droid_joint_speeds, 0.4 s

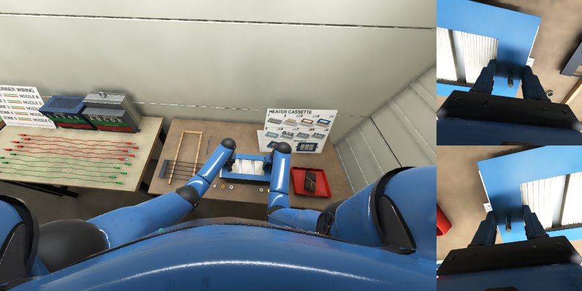R joints 20 3 93 1 -97 -10, 437 -339 61, 0 2 -100, 16 99 2, 49. L joints -37 24 65 0 -89 28, 478 -82 60, -1 0 -100, 16 99 0, 49. Torso joints 841. Base. Camera 100 -6 893, 53 -4 -85, -7 -100 0

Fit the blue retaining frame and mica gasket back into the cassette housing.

[0.00, 0.00, -0.04, -0.01, 0.04, -0.01, 0.37, 0.00, 0.01, -0.05, 0.00, 0.04, 0.00, 0.34, 0.000, 0.000, 0.000, 0.000]
